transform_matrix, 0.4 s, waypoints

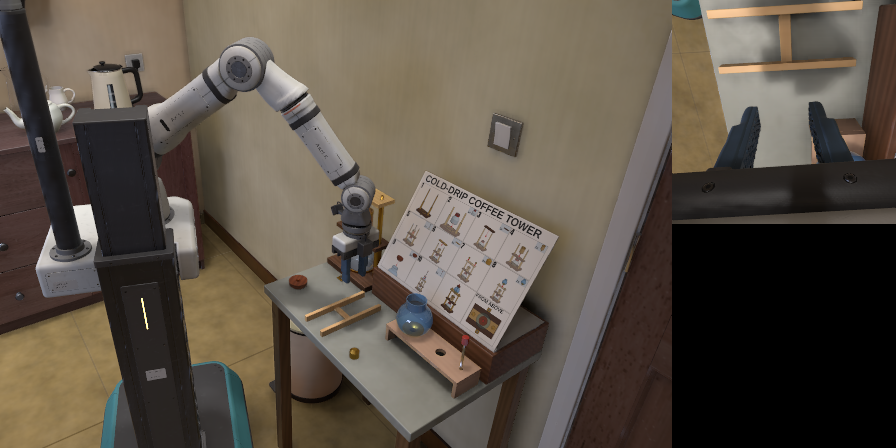R -202 -501 162, 0 0 -100, 37 -93 0, 40. Base. Camera -1246 -141 929, 83 -25 -49, -27 -96 3
matrix: 0.928 0.372 0.005 -0.202 0.372 -0.928 0.000 -0.501 0.004 0.002 -1.000 0.162; gripper: 0.040
base: 0.000 0.000 0.000

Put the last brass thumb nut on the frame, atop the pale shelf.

matrix: 0.647 0.763 0.002 -0.318 0.763 -0.647 -0.001 -0.471 0.000 0.002 -1.000 0.053
